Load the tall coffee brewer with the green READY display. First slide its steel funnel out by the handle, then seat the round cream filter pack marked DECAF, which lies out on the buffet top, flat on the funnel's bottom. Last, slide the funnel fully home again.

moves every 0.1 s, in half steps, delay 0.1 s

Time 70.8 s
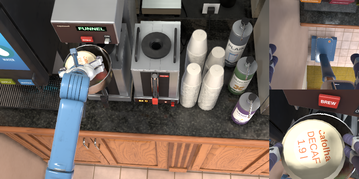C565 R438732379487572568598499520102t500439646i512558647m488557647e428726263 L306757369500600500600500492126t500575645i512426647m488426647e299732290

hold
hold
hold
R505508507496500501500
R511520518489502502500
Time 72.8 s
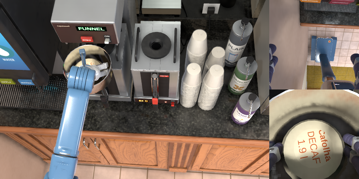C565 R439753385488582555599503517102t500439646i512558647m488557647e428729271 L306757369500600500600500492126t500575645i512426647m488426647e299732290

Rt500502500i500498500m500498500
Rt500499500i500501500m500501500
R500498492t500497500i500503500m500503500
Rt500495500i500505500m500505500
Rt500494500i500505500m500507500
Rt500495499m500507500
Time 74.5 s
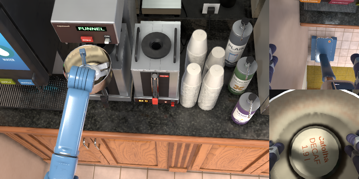C565 R439752385489582555599502517109t500437646i512563647m488562647e428730272 L306757369500600500600500492126t500575645i512426647m488426647e299732290

R498456489502500500500t500509500i500489500m500489500
R500454482512498502500t500506500i500489500m500488500
R504440468520496504500t500505500i500488500m500488500
R510430453525494507500t500505500i500488500m500488500
R519436437518494520500t500507500i500488500m500488500
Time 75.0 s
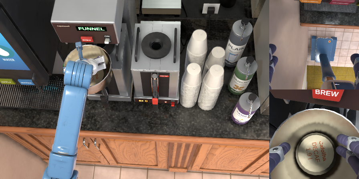C565 R439738384487579560598502519080t500449646i512546647m488546647e428731274 L306757370500600500600500492126t500575645i512426647m488426647e299732290

R529450428510494531500t500508500i500488500m500488500
R532472433503492535500t500509500i500488500m500488500
R531488439499492536500t500509500i500489500m500489500
R527498446497492536500t500512500i500495500m500495500
R523506449495490536500t500512500i500496500m500495500
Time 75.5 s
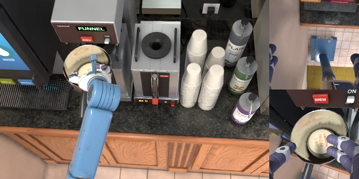C565 R446725368463566565593526526051t500460646i512528647m488529647e439730263 L306757369500600500600500492126t500575645i512426647m488426647e299732290

R519512455493488535500t500508500i500499500m500499500
R517518458491488535500t500502499i500495499m500495499
R515524464489488534500t500504500i500499500m500499500
R513528468489488534500t500504499i500498499m500498499
R510530471489486534500t500507499i500496499m500497499
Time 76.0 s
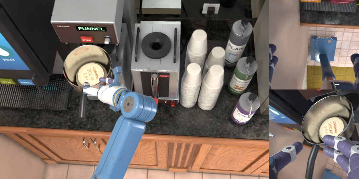C565 R452728358436554555576557532035t500471645i512523646m488523646e451736262 L306757369500600500600500492126t500575645i512426647m488426647e299732290

R508528473489486534500t500501500i500499500m500499500
R505528476489486533500t500500501i500502501m500501501
R502530478489484533500m500502501
R500532480489484533500
R500532482487484532500
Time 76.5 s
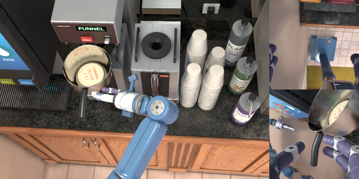C565 R454735354415535539549580534031t500475646i512523647m488523646e459744265 L306757369500600500600500492126t500575645i512426647m488426647e299732290

R495530483487484532500
R489530485489484533500
R480530488489482533500
R470528488490482529500
R450528484493484525500
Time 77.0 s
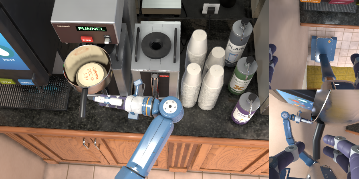C565 R453742352403511521517594530032t500475646i512524647m488523647e464750268 L306757369500600500600500492126t500575645i512426647m488426647e299732290

R435526479496488522500
R444516472498494512500
R459506471
R480500478
hold
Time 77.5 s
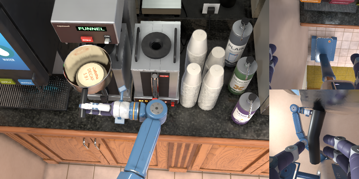C565 R439748348401497510499596527032t500475646i512524647m488523647e466749261 L306757369500600500600500492126t500575645i512426647m488426647e299732290

hold
hold
hold
hold
R498498487t500506500i500494500m500495500
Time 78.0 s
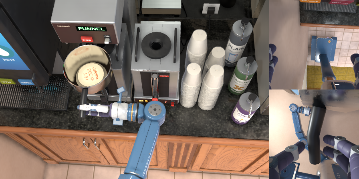C565 R438748347401497511500596527032t500475646i512524647m488523647e467749259 L306757369500600500600500492126t500575645i512426647m488426647e299732290

R498498487
Rt500506500i500494500m500495500
Rt500506500i500494500m500495500
Rt500506500i500499500m500499500
Rt500502499i500498499
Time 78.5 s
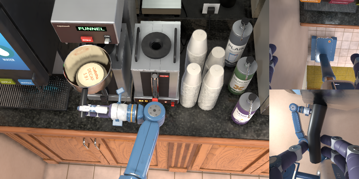C565 R438748347401497511500596527020t500482646i512518647m488519647e467749259 L306757369500600500600500492126t500575645i512426647m488426647e299732290

Rt500509496i500492497m500493498
Rt500517492i500484494m500485495
R501498494t500523489i500480492m500481492
Rt500522489
R503498496t500522489m500482493
R504498501i500481492
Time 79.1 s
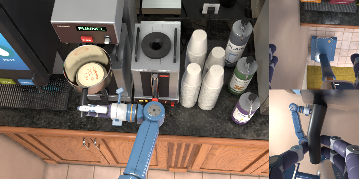C565 R438748347401497511500596527016t500484645i512517647m488517646e467749259 L306757369500600500600500492126t500575645i512426647m488426647e299732290

R505498515500508502500
R507500534499514504500
R508500551498522508500
R510500563498526508500
R511500568498528508500
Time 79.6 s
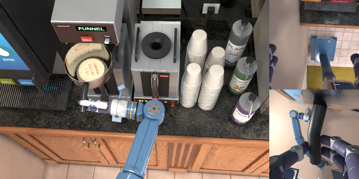C565 R438748353402495519500596527015t500485645i512517647m488517646e466749262 L306757369500600500600500492126t500575645i512426647m488426647e299732290

R510500569500530508500
R510500569500532508500
R512502570500532508500
R512502570498530508500
R513502568498530508500i500479491
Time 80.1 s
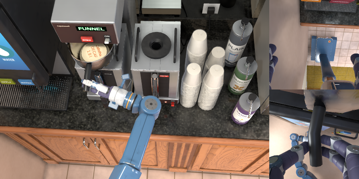C565 R439748372410489542500596527014t500485644i512517647m488515646e463748267 L305757369500600500600500492126t500575645i512426647m488426647e299732290

R515502566500530508500
R515502558500526508500t500520491m500487494
R514502544499520506500
R514502529499516504500
R515502517i500478491m500490496
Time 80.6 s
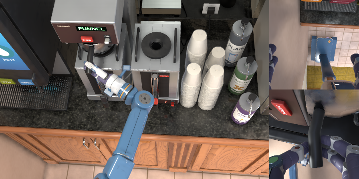C565 R440747389421484559500596526012t500486644i512517647m488512645e459747273 L305757369500600500600500492126t500575645i512426647m488426647e299732290

R514502509
R515502507
hold
R513502505
R513502505
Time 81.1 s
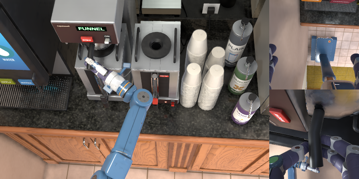C565 R440747392423483562500596526011t500486644i512517647m488511645e458747275 L305757369500600500600500492126t500575645i512426647m488426647e299732290

R515502505
R515502505
R513502505
R513502505
R515502505
